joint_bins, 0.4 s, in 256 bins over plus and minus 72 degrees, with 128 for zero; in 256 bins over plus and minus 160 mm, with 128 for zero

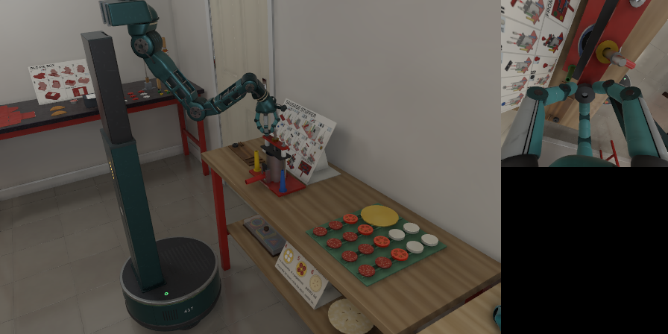R joints 41 29 96 23 -90 150, 477 -285 224, 1 0 -100, -100 6 -1, 28, tips 0 -22 152, 20 12 151, -18 11 152. Torso joints 782. Base. Camera -345 -1714 906, 40 79 -46, 88 -48 -5

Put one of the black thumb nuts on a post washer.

123 125 132 106 135 158 22 128 128 128 128 128 128 128 128 128 128 128 128 128
